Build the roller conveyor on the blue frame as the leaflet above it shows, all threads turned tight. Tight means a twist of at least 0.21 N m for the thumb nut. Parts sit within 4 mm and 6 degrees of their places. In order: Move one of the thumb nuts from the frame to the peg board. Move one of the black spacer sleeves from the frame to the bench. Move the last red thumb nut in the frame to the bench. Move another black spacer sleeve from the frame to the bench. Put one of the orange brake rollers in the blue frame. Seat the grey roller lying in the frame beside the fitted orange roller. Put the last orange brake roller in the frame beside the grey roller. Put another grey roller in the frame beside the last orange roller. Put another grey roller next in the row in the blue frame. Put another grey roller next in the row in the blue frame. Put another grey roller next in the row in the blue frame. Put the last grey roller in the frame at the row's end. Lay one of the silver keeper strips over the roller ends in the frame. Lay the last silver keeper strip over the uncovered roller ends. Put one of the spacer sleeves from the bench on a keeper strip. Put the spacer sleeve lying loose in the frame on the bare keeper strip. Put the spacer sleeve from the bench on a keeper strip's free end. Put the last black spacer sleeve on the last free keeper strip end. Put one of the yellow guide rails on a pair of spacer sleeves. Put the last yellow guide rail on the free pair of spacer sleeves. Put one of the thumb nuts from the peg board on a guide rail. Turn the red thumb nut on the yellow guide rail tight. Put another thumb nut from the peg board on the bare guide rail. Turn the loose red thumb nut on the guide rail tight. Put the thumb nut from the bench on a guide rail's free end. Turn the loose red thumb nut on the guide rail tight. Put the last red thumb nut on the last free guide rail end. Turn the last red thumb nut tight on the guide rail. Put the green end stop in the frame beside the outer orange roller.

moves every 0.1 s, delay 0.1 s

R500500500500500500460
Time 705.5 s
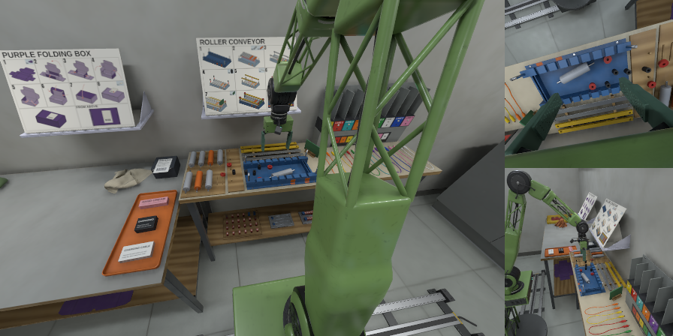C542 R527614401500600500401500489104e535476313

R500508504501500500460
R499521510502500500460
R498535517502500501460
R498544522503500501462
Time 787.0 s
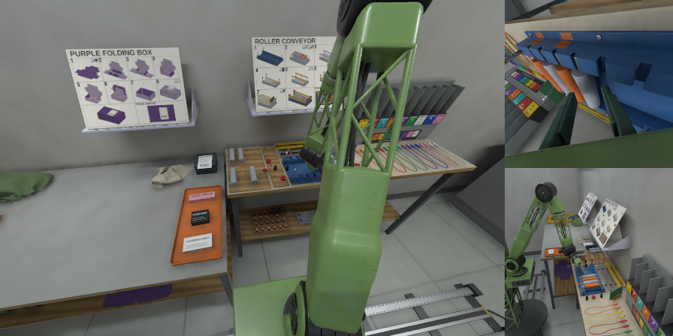C542 R589646411548573549420560490042e553490344

R453495494491503510500
R454501495491502509500
R457501494493502508500
R459503495493502508500
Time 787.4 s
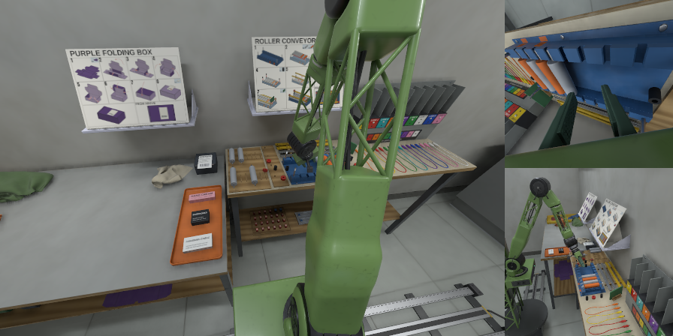C542 R572645409541583539414549487042e543486338

R462502495493502508500
R463502495493502508500
R465503495494502507500
R465502495494502507500
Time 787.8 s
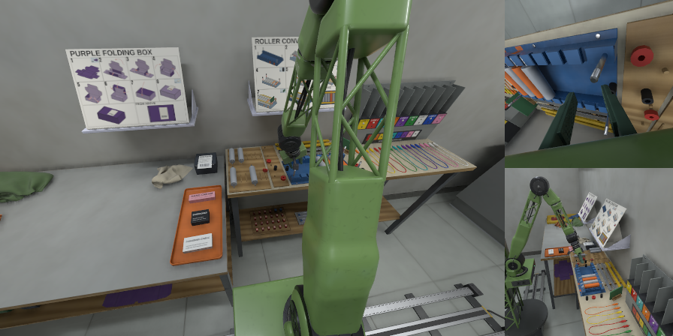C542 R555645408532590530408537486042e536485336

R465502495494502507500
R465502495494502507500
R464503496494502507500
R462502495493502507500
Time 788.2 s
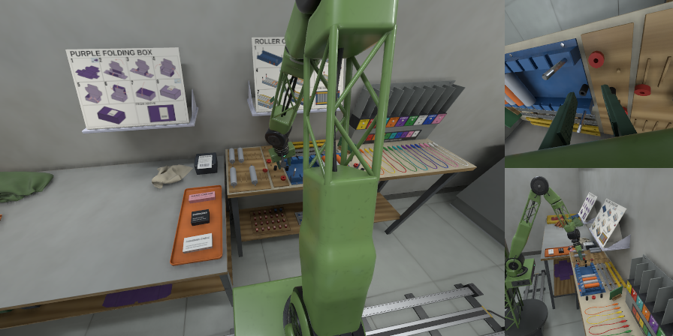C542 R539646406523595521405527486042e530486336

R461501494493502508500
R458502494493503509500
R455502493492503509500
R452501494492503509500
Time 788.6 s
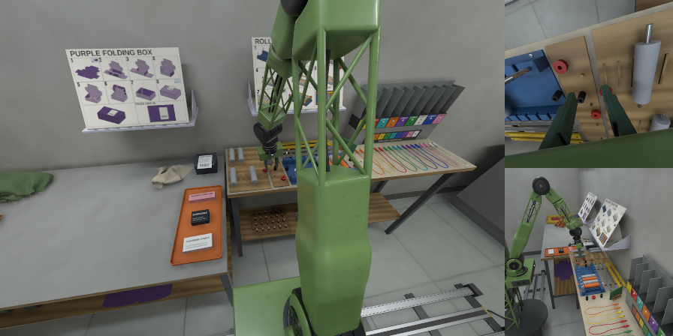C542 R522647404513599511402514488042e524487337

R458501494493502508500
R468501495494502507500
R479501497496501505500
R487501498497501503500
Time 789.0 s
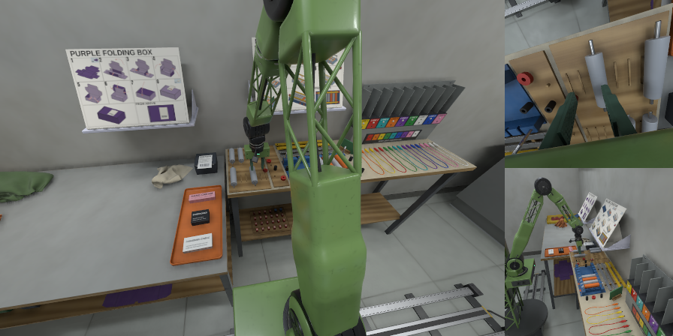C542 R505647402502600502401502490042e520488339

R494500499
hold
hold
hold
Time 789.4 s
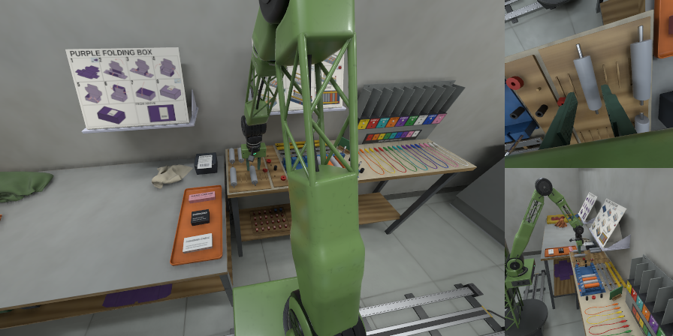C542 R503647402500600500400500490042e519488339

hold
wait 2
R500511500
R499521500
R499525501
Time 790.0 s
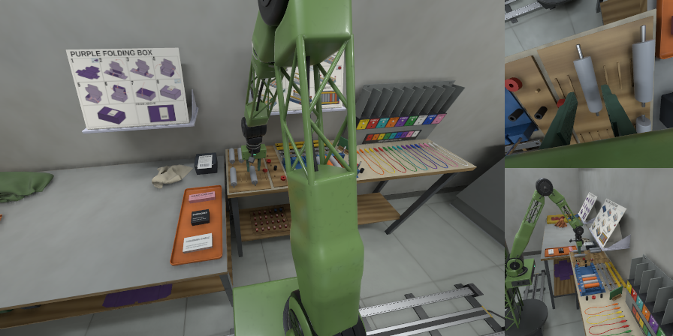C542 R503652402500600500400500490042e518490343

R500521500
R500516501
R500511500
hold
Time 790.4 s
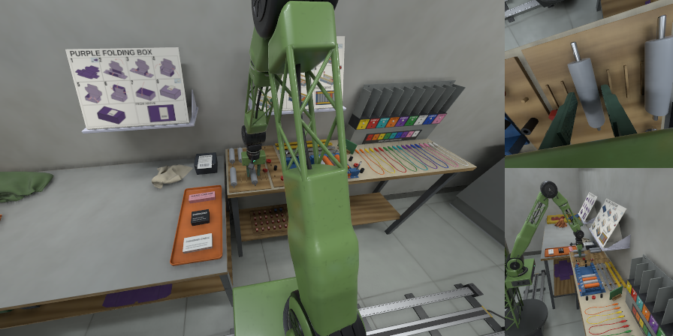C542 R503659402500600500400500490042e517494349

R500501500
hold
hold
R500500499500500500480
hold
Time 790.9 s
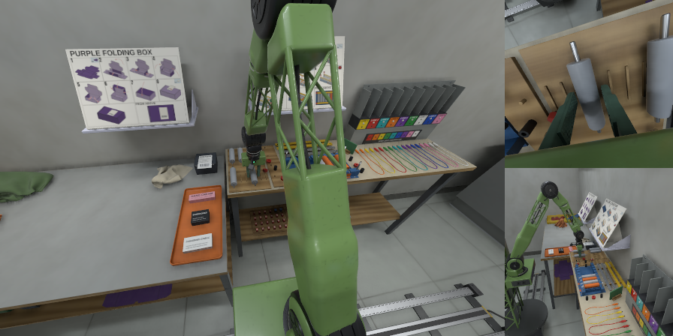C542 R503659402500600500400500490042e516494349

R500500500
hold
hold
hold
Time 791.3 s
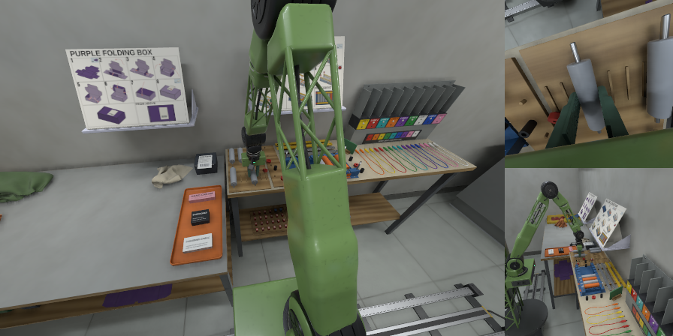C542 R503659402500600500400500490031e516494349

R500498500
R502488500
R506476501501500499500
R518467503501500495500
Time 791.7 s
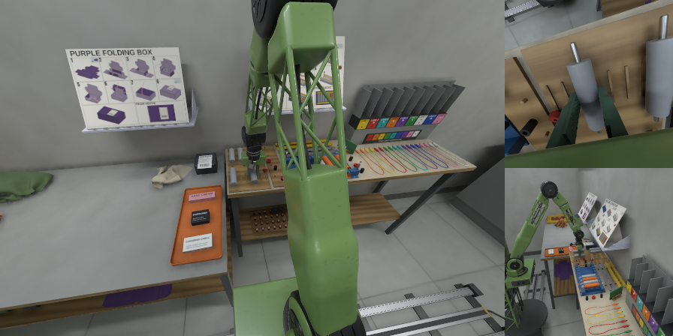C542 R503656402500600500400500490031e518492345

R532464506501499491500
R544469509501500490500
R551477509501500489500
R554484511501500489500
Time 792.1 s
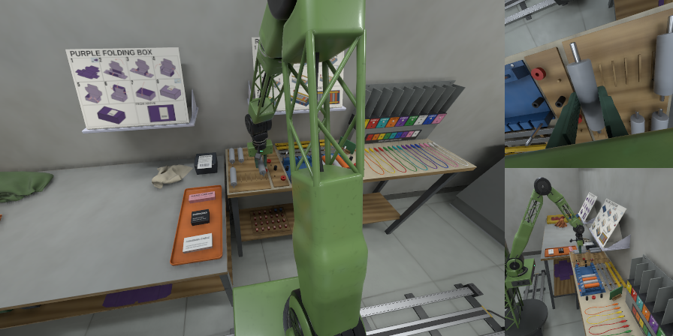C542 R518642405512599501401512490031e525486337

R555485511502500489500
R556485510502500489500
R555486510502500489500
R555486510502500489500
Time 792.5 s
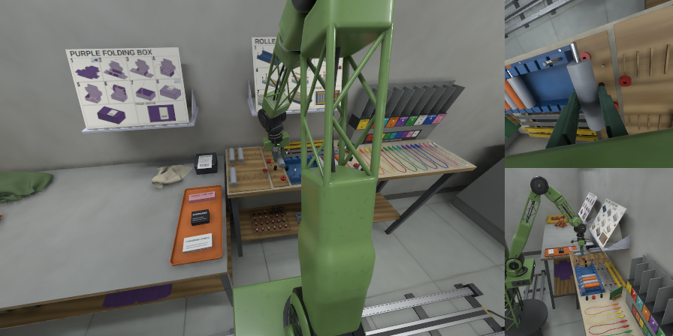C542 R545635409529596503405529490031e533484334

R555487511501500489500
R556486511501500489500
R555488511502499489500
R554497510502499488500
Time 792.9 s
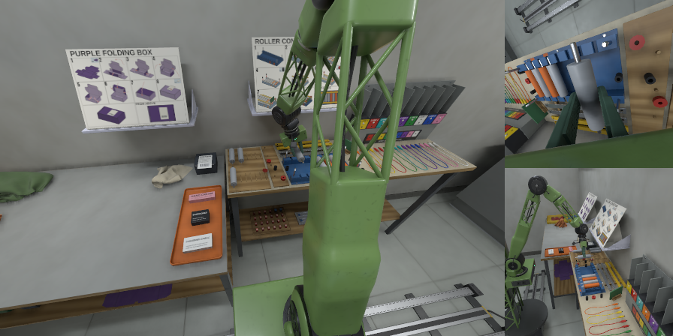C542 R566630412541591504410542491031e541484334

R551510509502500487500
R540526508501500488500
R527534505501500489500
R517535504501500491500
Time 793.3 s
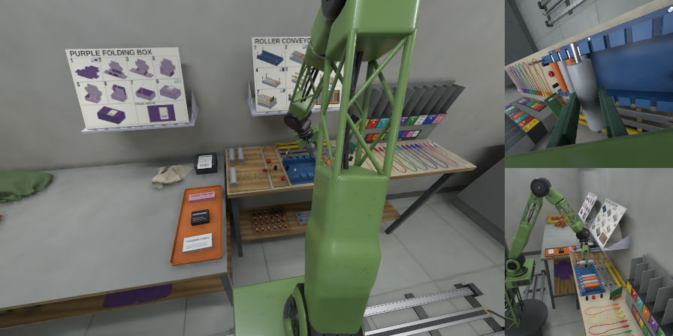C542 R586636415556582506418557491031e546491346

R511530502501499494500
R506521501501499496500
R503513501501500497500
R502506500
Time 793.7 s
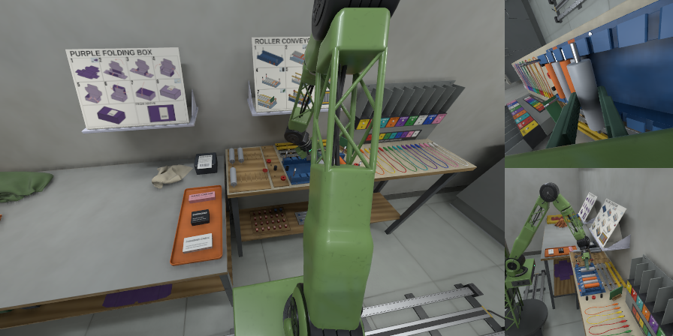C542 R590647416563577507423564491031e546497356

hold
hold
hold
hold
hold
